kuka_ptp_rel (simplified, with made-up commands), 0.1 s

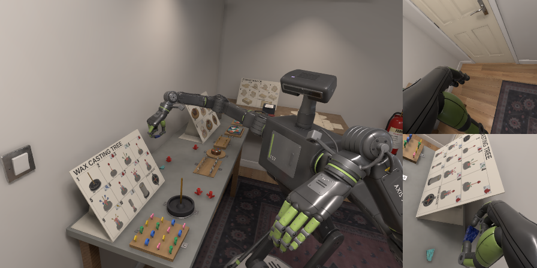R joints 104 80 -94 81 105 -66 -24, 494 -485 198, 1 0 -100, 92 40 1, 18, tips 17 23 107, 17 69 108, 6 45 63, -10 43 56, -22 42 51. L joints 83 67 -30 104 78 -110 26, 427 390 360, 1 0 -100, -100 -1 -1, 96, tips 15 12 123, 21 -106 124, 4 -106 125, -13 -107 122, -28 -104 102. Torso joints 418. Base. Camera 795 652 736, -40 -82 -40, -91 41 7

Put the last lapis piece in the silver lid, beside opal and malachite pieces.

R: GRIP(2.9)
SET_base({forward -0.9, left -3.8, turn_left -1.25})
